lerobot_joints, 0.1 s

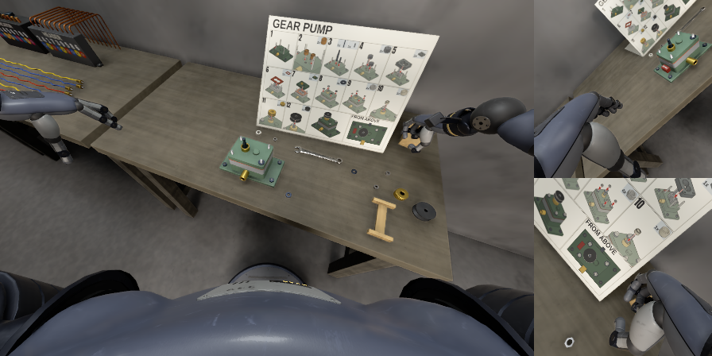R joints 103 79 -117 99 77 -42 25, 540 -441 948, -2 2 -100, 100 4 -1, 15, tips 17 26 107, 18 69 108, 6 44 74, -9 40 66, -22 39 59. L joints 80 101 -66 121 105 -64 -10, 400 399 1093, 0 0 -100, -87 50 0, 96, tips 15 12 123, 21 -106 124, 4 -106 125, -13 -107 122, -28 -104 102. Torso joints 709. Base. Head 1 58. Camera 118 1 1406, 52 1 -85, 2 -100 0
{"right_j1.pos": 103.3, "right_j2.pos": 79.2, "right_j3.pos": -116.9, "right_j4.pos": 99.2, "right_j5.pos": 76.7, "right_j6.pos": -41.6, "right_j7.pos": 24.8, "right_grip.pos": 16, "right_thumb_x.pos": 17.4, "right_thumb_y.pos": 25.8, "right_thumb_z.pos": 106.6, "right_index_x.pos": 17.5, "right_index_y.pos": 68.5, "right_index_z.pos": 107.8, "right_middle_x.pos": 6.2, "right_middle_y.pos": 43.8, "right_middle_z.pos": 74.1, "right_ring_x.pos": -9.5, "right_ring_y.pos": 40.2, "right_ring_z.pos": 65.7, "right_little_x.pos": -21.6, "right_little_y.pos": 38.7, "right_little_z.pos": 59.2, "left_j1.pos": 79.8, "left_j2.pos": 101.4, "left_j3.pos": -66.1, "left_j4.pos": 120.6, "left_j5.pos": 105.3, "left_j6.pos": -64.3, "left_j7.pos": -10.2, "left_grip.pos": 100, "left_thumb_x.pos": 15.1, "left_thumb_y.pos": 12.0, "left_thumb_z.pos": 123.1, "left_index_x.pos": 21.1, "left_index_y.pos": -105.7, "left_index_z.pos": 124.2, "left_middle_x.pos": 4.0, "left_middle_y.pos": -106.2, "left_middle_z.pos": 125.3, "left_ring_x.pos": -12.5, "left_ring_y.pos": -106.9, "left_ring_z.pos": 121.5, "left_little_x.pos": -28.1, "left_little_y.pos": -104.4, "left_little_z.pos": 102.2, "t1.pos": 709.2, "forward.pos": 0.0, "left.pos": 0.0, "turn_left.pos": 0.0, "pan.pos": 1.3, "tilt.pos": 58.4}

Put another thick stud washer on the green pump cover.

{"right_j1.pos": 105.3, "right_j2.pos": 74.4, "right_j3.pos": -121.6, "right_j4.pos": 88.6, "right_j5.pos": 81.7, "right_j6.pos": -38.1, "right_j7.pos": 22.4, "right_grip.pos": 16, "right_thumb_x.pos": 17.3, "right_thumb_y.pos": 25.7, "right_thumb_z.pos": 106.6, "right_index_x.pos": 17.5, "right_index_y.pos": 68.1, "right_index_z.pos": 107.8, "right_middle_x.pos": 6.2, "right_middle_y.pos": 43.8, "right_middle_z.pos": 74.2, "right_ring_x.pos": -9.5, "right_ring_y.pos": 40.2, "right_ring_z.pos": 65.8, "right_little_x.pos": -21.4, "right_little_y.pos": 38.7, "right_little_z.pos": 59.3, "left_j1.pos": 79.9, "left_j2.pos": 101.3, "left_j3.pos": -65.9, "left_j4.pos": 120.4, "left_j5.pos": 105.3, "left_j6.pos": -64.5, "left_j7.pos": -10.2, "left_grip.pos": 100, "left_thumb_x.pos": 15.1, "left_thumb_y.pos": 12.0, "left_thumb_z.pos": 123.1, "left_index_x.pos": 21.1, "left_index_y.pos": -105.7, "left_index_z.pos": 124.2, "left_middle_x.pos": 4.0, "left_middle_y.pos": -106.2, "left_middle_z.pos": 125.3, "left_ring_x.pos": -12.5, "left_ring_y.pos": -106.9, "left_ring_z.pos": 121.5, "left_little_x.pos": -28.1, "left_little_y.pos": -104.4, "left_little_z.pos": 102.2, "t1.pos": 708.0, "forward.pos": 0.1, "left.pos": 0.0, "turn_left.pos": 0.0, "pan.pos": 1.3, "tilt.pos": 58.4}
